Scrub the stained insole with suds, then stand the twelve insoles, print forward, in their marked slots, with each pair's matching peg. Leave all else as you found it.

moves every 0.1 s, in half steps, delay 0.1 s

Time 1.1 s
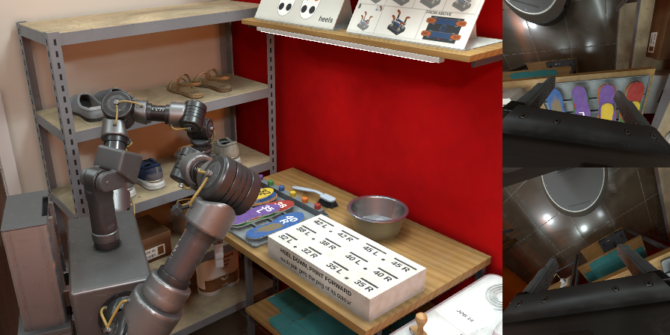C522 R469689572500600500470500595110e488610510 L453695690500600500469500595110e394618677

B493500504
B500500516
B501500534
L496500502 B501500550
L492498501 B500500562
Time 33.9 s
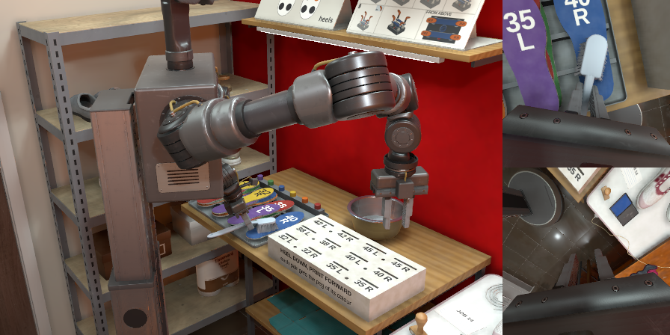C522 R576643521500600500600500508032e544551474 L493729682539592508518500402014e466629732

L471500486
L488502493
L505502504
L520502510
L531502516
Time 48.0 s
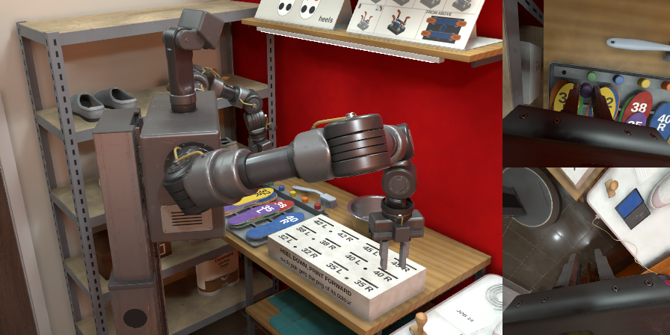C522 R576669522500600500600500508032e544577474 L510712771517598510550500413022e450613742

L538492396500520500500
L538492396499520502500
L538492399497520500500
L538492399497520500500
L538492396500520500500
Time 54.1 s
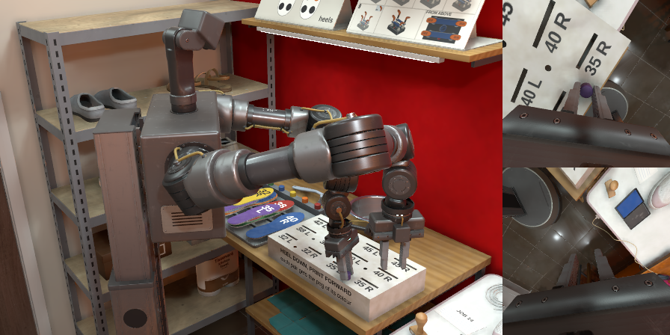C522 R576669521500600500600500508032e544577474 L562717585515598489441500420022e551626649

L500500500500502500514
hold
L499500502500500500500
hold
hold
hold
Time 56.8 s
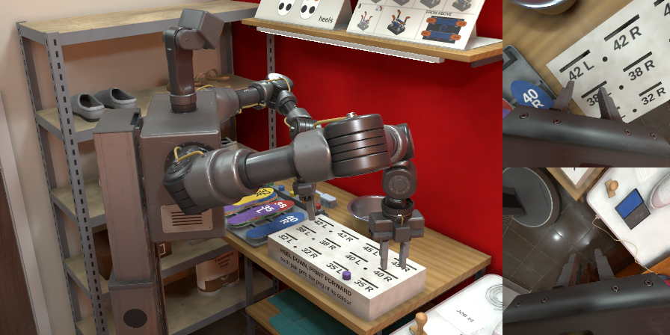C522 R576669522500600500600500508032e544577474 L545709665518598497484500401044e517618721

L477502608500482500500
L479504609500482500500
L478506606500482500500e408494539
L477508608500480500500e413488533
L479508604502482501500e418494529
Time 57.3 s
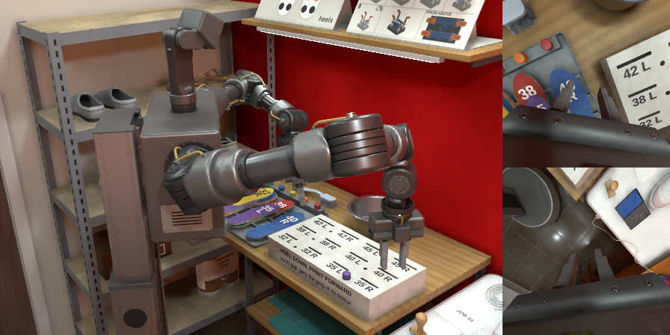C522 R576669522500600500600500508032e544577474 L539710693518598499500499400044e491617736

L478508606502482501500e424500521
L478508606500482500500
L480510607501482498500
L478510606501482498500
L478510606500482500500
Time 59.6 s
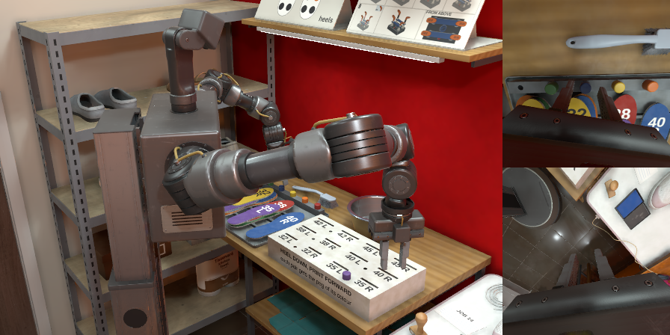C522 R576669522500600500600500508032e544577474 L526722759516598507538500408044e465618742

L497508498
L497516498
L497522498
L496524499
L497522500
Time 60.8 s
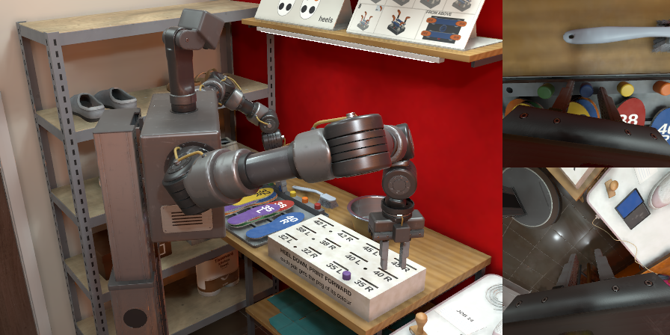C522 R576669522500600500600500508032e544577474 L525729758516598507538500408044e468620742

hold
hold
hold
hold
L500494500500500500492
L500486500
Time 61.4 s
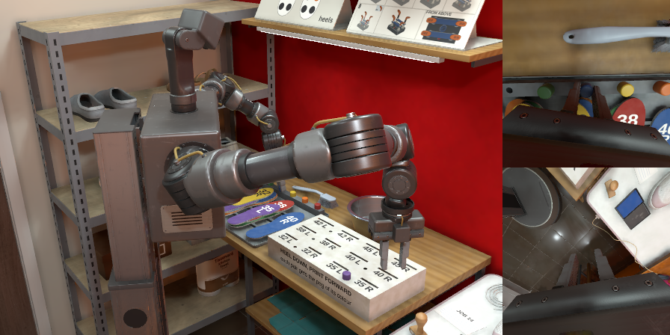C522 R576669522500600500600500508032e544577474 L525729758516598507538500408022e468620742

L500474500
L501460498
L503448492
L506442479500504500500
L512448461500508500500
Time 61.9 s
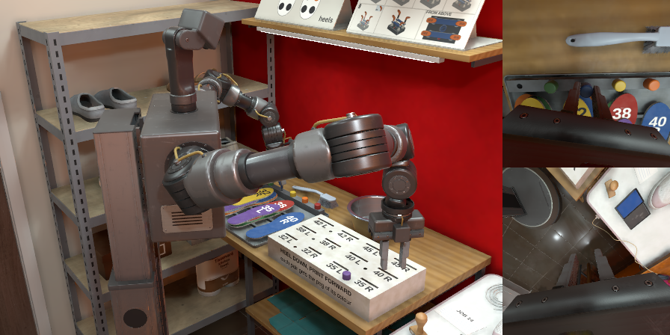C522 R576669522500600500600500508032e544577474 L525721758516598507538500408022e464618742

L519460442499510502500
L527472420499514502500
L532482404500518500500
L533486395500520500500e538496499
L535486394497520500500e550492497
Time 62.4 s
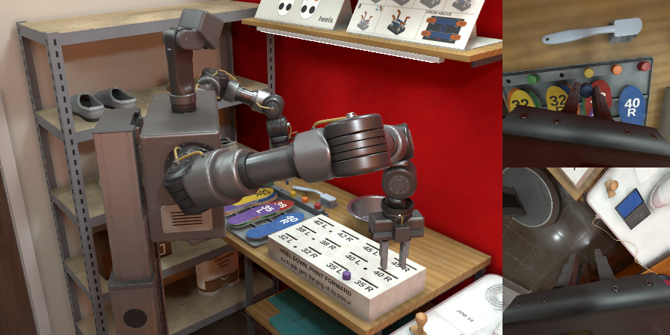C522 R576669522500600500600500508032e544577474 L531711741517598506528501404022e464616742

L535484394497520500500
L532486394500518500500
L533486392500520500500
L535486394500520500500
L535488394499520502500
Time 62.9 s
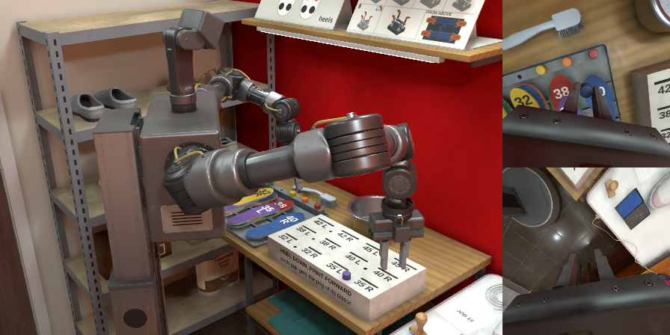C522 R576669522500600500600500508032e544577474 L540707713518598502510500401022e480615740

L533492395499520502500e587496470
L535494394498520499500e590492463
L535494394498518499500
L533496392500518500500
L533498392500520500500
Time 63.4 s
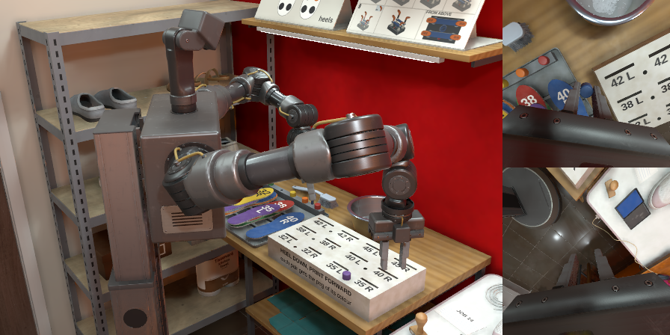C522 R576669522500600500600500508032e544578474 L549705684518598499492500400022e503614731

L534500391500520500500
L534502391499520502500
L533500392500520500500
L533500392498520499500e574496418
L533500392498520499500e569496411
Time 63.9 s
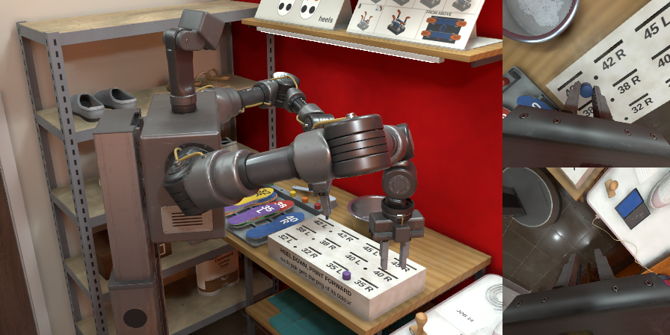C522 R576669522500600500600500508032e544577474 L558705656517599496474500403022e527616712

L535500394500520500500
L533500395500520500500
L533498395498520499500
L532500394498518499500
L533500392500518500500
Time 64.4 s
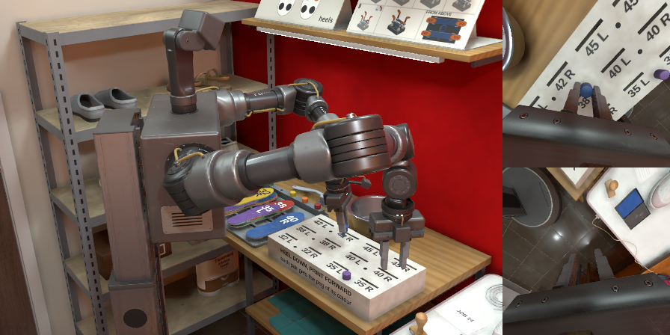C522 R576669521500600500600500508032e544577474 L566705630516599493459500409022e543616688

L532502397500520500500
L529506404498518499500
L525510419498514499500
L519516442500510497500
L512518461500508497500
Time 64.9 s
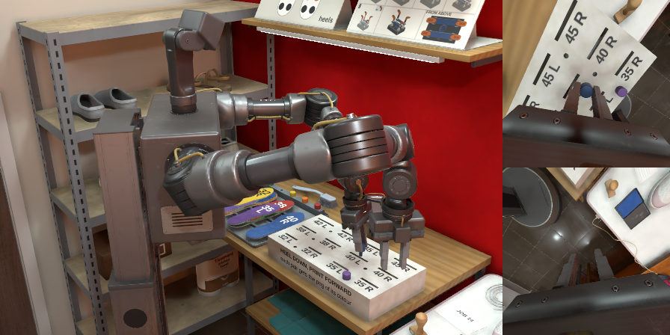C522 R576669521500600500600500508032e544577474 L575706601514599490443499418022e551618664

L506516482
L501512496
hold
hold
hold
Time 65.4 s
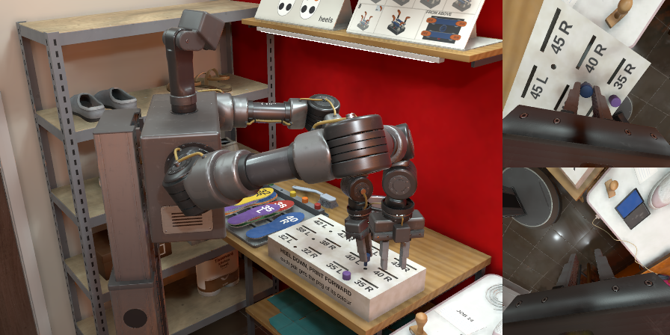C522 R576669522500600500600500508032e544577474 L577710596514598489440500420022e551621658

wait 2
L500502500
L500506500
L500510500
L500512500
L500512500
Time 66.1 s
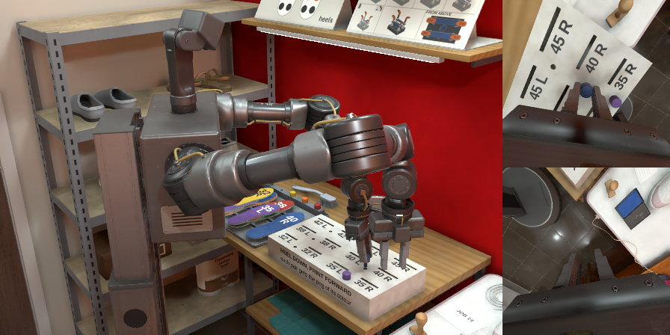C522 R576669522500600500600500508032e544577474 L577711596514598489440500420022e551622658

L500510500
L498510499
L498512499
L500514500
L502512501
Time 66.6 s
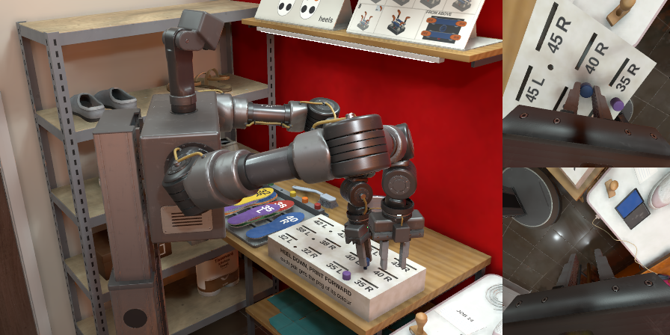C522 R576669522500600500600500508032e544577474 L577714596514598489440500420022e551624658

L500510500
L498510499
L500508500
hold
hold
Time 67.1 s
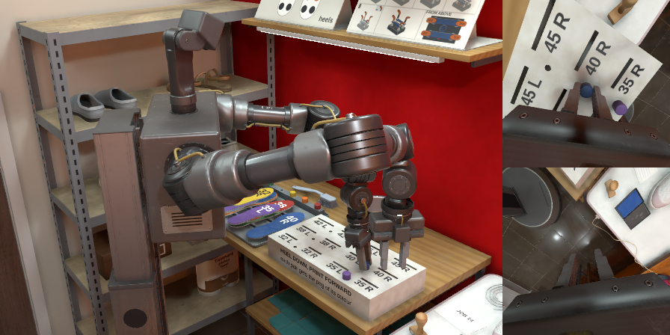C522 R576669521500600500600500508032e544577474 L577717596514598489440500420022e551626657

hold
hold
hold
L497500500
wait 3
L500500500500500500514
hold
hold
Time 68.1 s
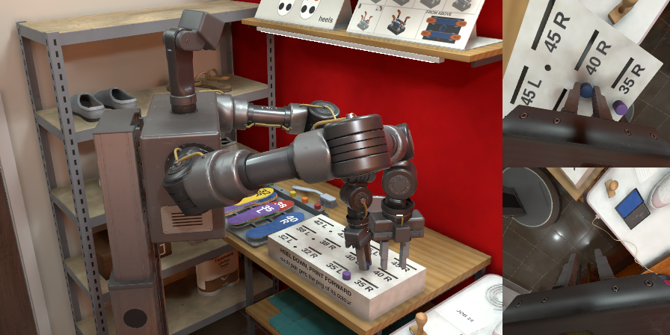C522 R576669522500600500600500508032e544577474 L577717596515598489440500420022e551626657

hold
hold
hold
L500494500
L500486500e502482497
L498476506e501476508
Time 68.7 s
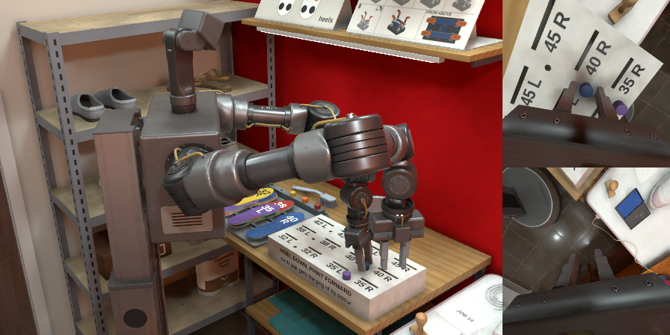C522 R576669522500600500600500508032e544577474 L577717596514598489440500420036e551626657

L492470517500498500500
L486470535500492503508
L481472556500490503500
L477480575500486500500
L470490590500484500500
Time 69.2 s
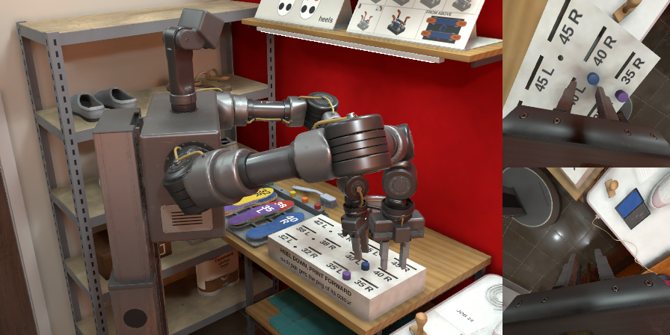C522 R576669521500600500600500508032e544577474 L574710603514598490444500417038e550620665

L466498599502482501500
L463500602500480503500
L463502602499480502500
L465502601500482500500
L463502602502482501500e451494588
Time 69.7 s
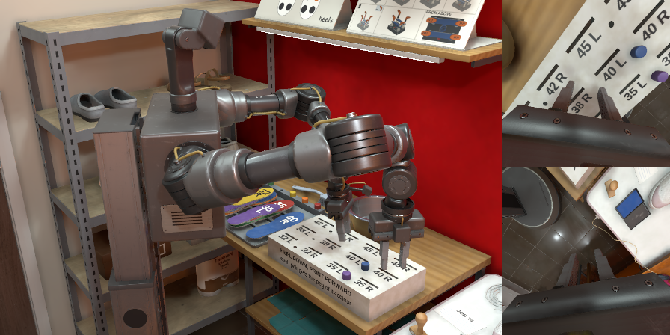C522 R576669521500600500600500508032e544577474 L566709628516598492459499409044e542619689

L463500602500482503500e446490582
L465500601500480503500e439492584
L465500601502480501500e435494581
L464502605502480501500e427496578
L465502604500482500500e419498575
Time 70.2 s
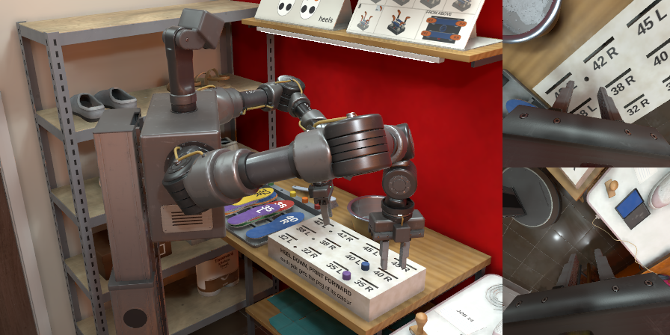C522 R576669522500600500600500508032e544577474 L557709653516599495474499404044e527618712

L465502601500482500500e417496568
L465502601502482501500
L465500601502480501500
L463502602499480502500
L463504602499480502500
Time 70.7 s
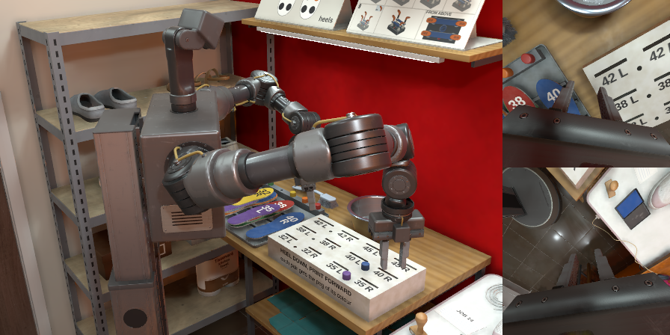C522 R576669522500600500600500508032e544577474 L546709683516599498493500400044e504617730

L463506602502482501500
L465506601502482501500
L465508601500480500500
L465508601500480500500
L463508602502480501500
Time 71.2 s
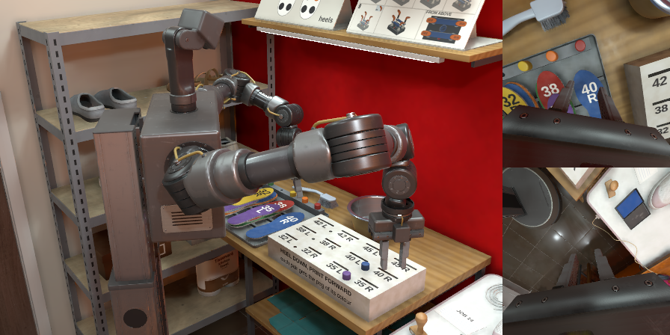C522 R576669522500600500600500508032e544577474 L537711710515599501510499401044e480617740

L463508602502482501500
L463508602502482501500
L466506602500480500500
L465506601500480500500
L465508601502482501500
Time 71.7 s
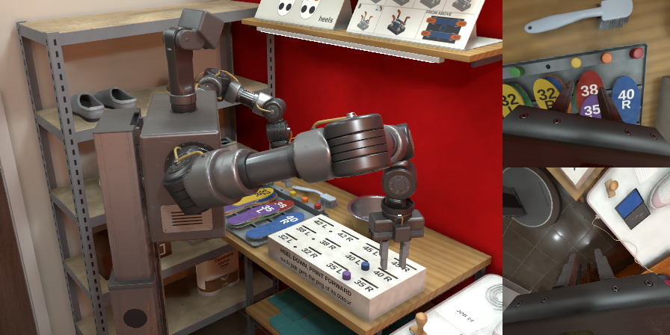C522 R576669522500600500600500508032e544577474 L528713735514599503526500403044e464616742

L465508601502482501500
L464510598502482501500
L467514590500482500500
L473518577501484498500
L477522560503488500500
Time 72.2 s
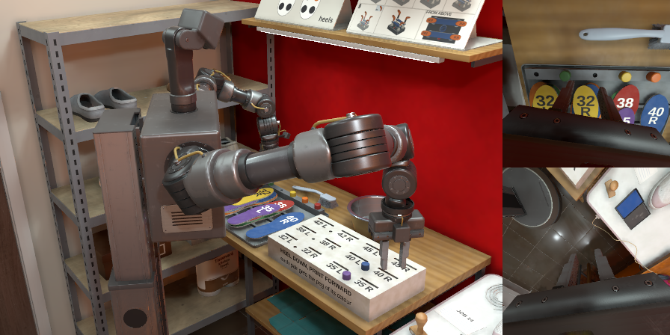C522 R576669522500600500600500508032e544577474 L518716763512599505543500410044e459616742

L487522538502494501500
L494520518
L498514506
hold
hold
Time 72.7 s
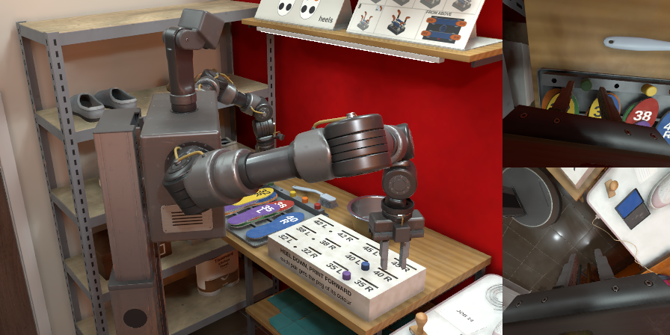C522 R576669522500600500600500508032e544577474 L514721773511599507549500413044e462618742

hold
hold
hold
L503500500500498500500
hold
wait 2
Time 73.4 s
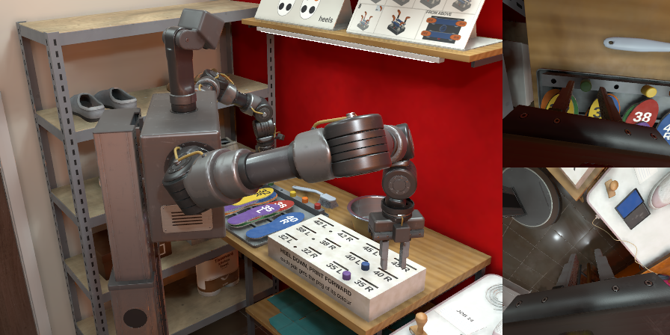C522 R576669522500600500600500508032e544577474 L515721773512599507549500413044e462618742

L498504499
L498510499
L498518499
L498522499
L500524500
L498524499
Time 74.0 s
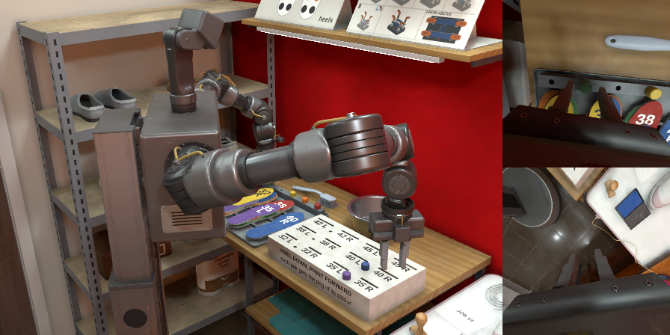C522 R576669522500600500600500508032e544577474 L515724772511599507549500413044e463619742

L500518500
L500510500
hold
hold
L500500500500500500472
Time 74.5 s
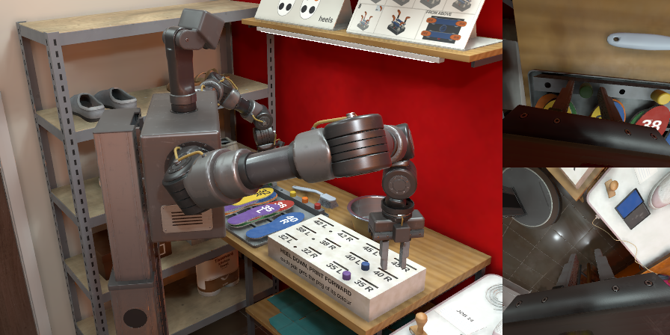C522 R576669522500600500600500508032e544577474 L515729773511599507549500413044e465621742

hold
hold
L498498499
hold
hold
L500498500
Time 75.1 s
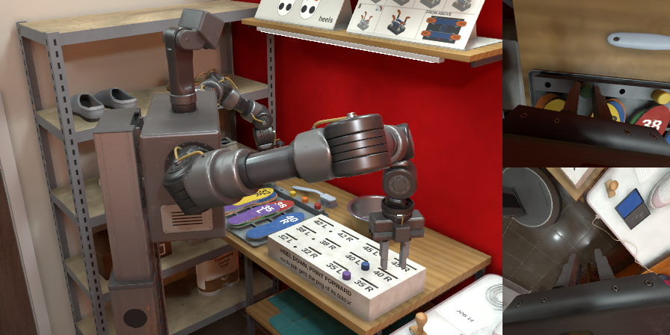C522 R576669522500600500600500508032e544577474 L514729772511599507549500413023e465621742

L500492500500500500492
L500482500
L500468500
L501456498
L504448488500502500500
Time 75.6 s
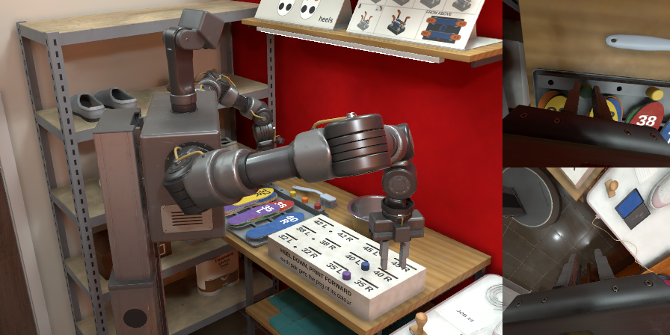C522 R576669522500600500600500508032e544577474 L515724773512599507549500413022e463619742

L509446474500506500500
L515454456500508500500
L524466438500512500500
L531478418500516500500
L536486405499518502500
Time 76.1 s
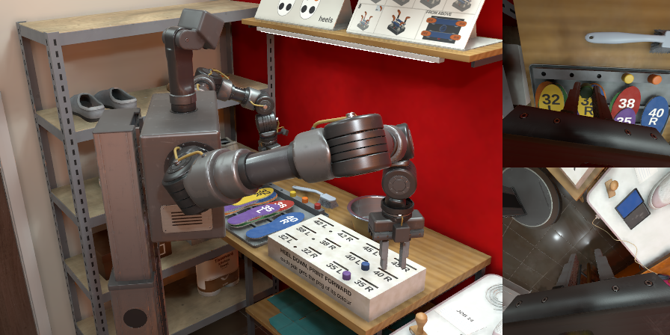C522 R576669522500600500600500508032e544577474 L519712762513599507543501410022e458616743

L537490400499518502500
L535490399498520499500
L537490398498520499500
L537490398499520502500
L538490399499520502500
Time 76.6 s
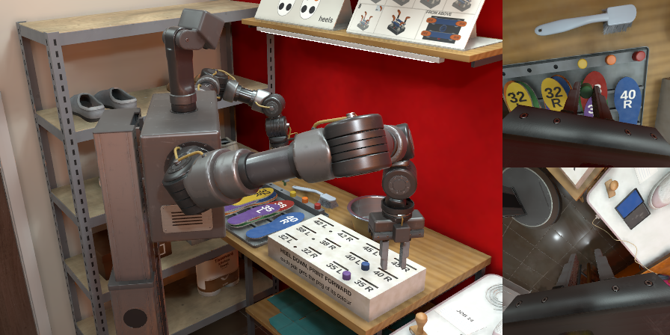C522 R576669522500600500600500508032e544577474 L528709735514599504526500403022e463616742

L539490397500520500500e563502492
L537488398498518499500e570498487
L537488398498518499500
L535490399499520502500
L538490399500520500500
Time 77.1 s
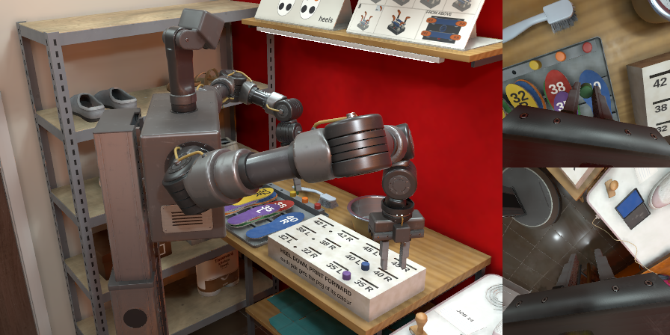C522 R576669522500600500600500508032e544577474 L537707711514599502511500401022e480617740

L538492399500520500500
L537496398500520500500
L537498398499518502500
L537500398499518502500e595494446
L538502396498520499500e595486436
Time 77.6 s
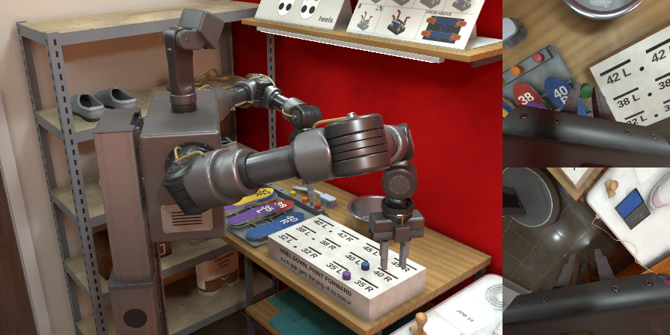C522 R576669522500600500600500508032e544577474 L548705681513599499491500400022e503619730

L537502400498520499500e586490435
L533506405500518500500
L529510417500516500500
L523514435498512499500
L515518456498508499500
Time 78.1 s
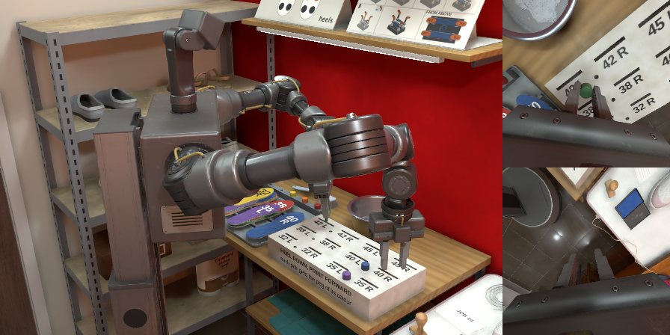C522 R576669521500600500600500508032e544577474 L558707656513599497474500403022e526619713

L508518476
L503514490500502500500
L500508497
hold
hold
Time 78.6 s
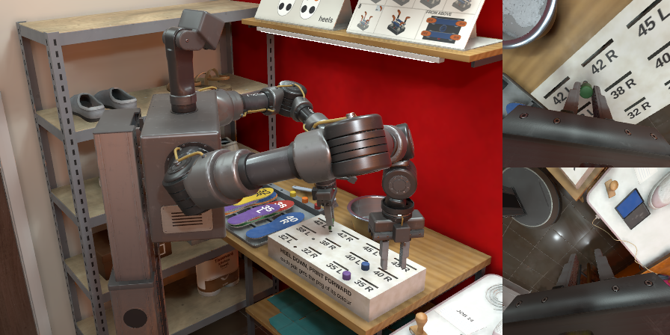C522 R576669522500600500600500508032e544577474 L559711652513599496472500404022e530622708

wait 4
L499500502
hold
hold
hold
L503502500
L504504501
L504508501
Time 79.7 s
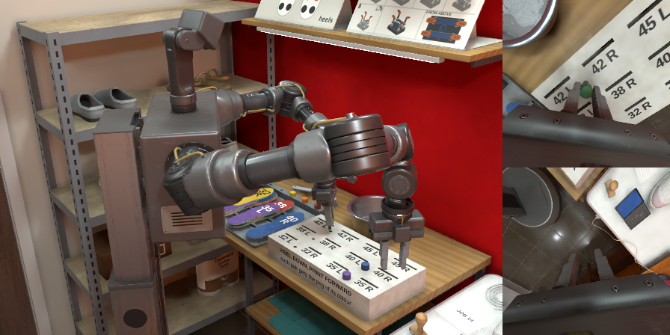C522 R576669522500600500600500508032e544577474 L559711652513599496472500404022e530622708

L503510500
L501510498
L500510500
L498510499
L499512502
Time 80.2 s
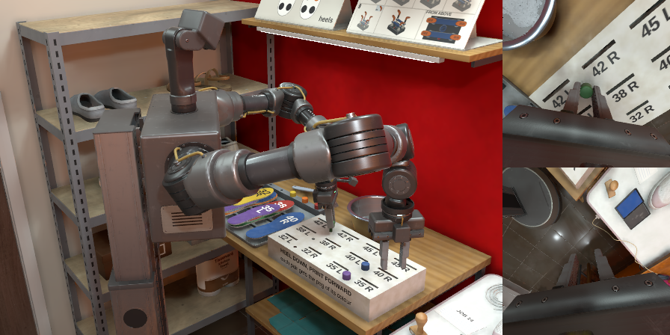C522 R576669522500600500600500508032e544577474 L560713652513599496472500404022e530624708

L500512500
L500510500
L500510500
L499510502
L500508500
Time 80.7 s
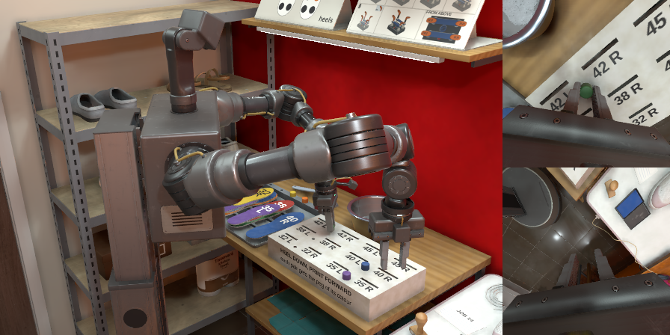C522 R576669522500600500600500508032e544577474 L560716652513599496472500404022e530626707

L500504500
hold
hold
L500500500500500500514
hold
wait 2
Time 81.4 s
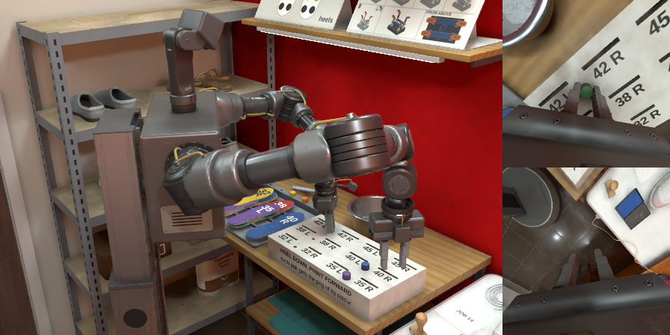C522 R576669522500600500600500508032e544577474 L560717652513599496472500404023e530626707

hold
hold
L498494499
L498486499
L498476506
L496470519500498500500
